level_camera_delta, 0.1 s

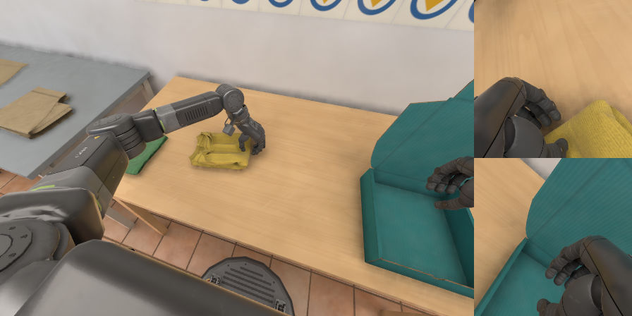R 414 363 168, 0 100 0, 32 0 95, 26, tips 15 26 124, 21 68 125, 4 67 126, -13 67 122, -28 70 109. L 35 540 436, -19 98 2, -97 -19 13, 24, tips 15 -29 124, 21 -68 125, 4 -68 125, -12 -70 122, -27 -72 109. Base. Head 18 51. Camera 565, -1 80 59, 100 2 0

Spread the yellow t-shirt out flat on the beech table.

R500500500500500500501t500500500i500500500m500501500r500500500l500499500 L499507500499500494505t500504501i500499500m500500500r500500500l500500500 B500500500
